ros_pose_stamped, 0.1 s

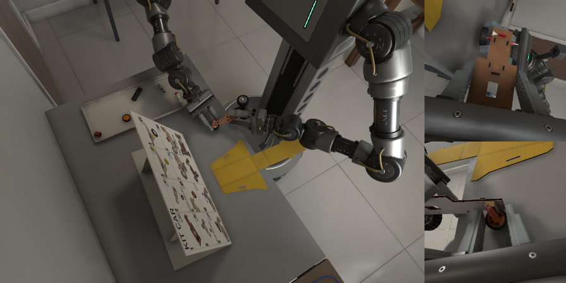R 410 41 22, -12 82 -55, 99 5 -14, 30. L 350 68 50, 57 -79 -22, 14 -17 98, 59. Base. Camera 801 436 1032, -31 -31 -90, -79 61 6
right_pose: {position: {x: 0.4101, y: 0.0406, z: 0.0218}, orientation: {x: -0.629, y: -0.616, z: -0.277, w: 0.384}}
right_gripper: {position: 0.0299}
left_pose: {position: {x: 0.3505, y: 0.0681, z: 0.0502}, orientation: {x: 0.742, y: 0.243, z: 0.189, w: 0.596}}
left_gripper: {position: 0.0588}
base: {forward: 0.0000, left: 0.0000, turn_left: 0.000}

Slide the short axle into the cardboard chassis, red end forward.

right_pose: {position: {x: 0.4110, y: 0.0388, z: 0.0221}, orientation: {x: -0.630, y: -0.615, z: -0.276, w: 0.386}}
right_gripper: {position: 0.0256}
left_pose: {position: {x: 0.3512, y: 0.0687, z: 0.0480}, orientation: {x: 0.744, y: 0.244, z: 0.187, w: 0.592}}
left_gripper: {position: 0.0566}
base: {forward: -0.0001, left: 0.0000, turn_left: 0.000}
